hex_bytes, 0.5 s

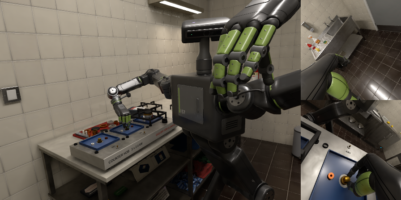R -169 395 1129, 1 100 -2, 61 -2 -79, 0, tips 8 36 123, 17 59 125, 7 45 72, -10 41 63, -22 40 57. L 146 49 310, 0 100 0, 89 0 46, 96, tips 15 12 123, 21 -106 124, 4 -106 125, -13 -107 122, -28 -104 102. Base. Camera 1350, -1 21 98, 100 6 0

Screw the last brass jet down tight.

8037F78027FD7FE7F6E3A7F475981B7EB89B81B8008008008008008008008008008098097FB800800800000800800800800800800800800800800800800800800800800800800
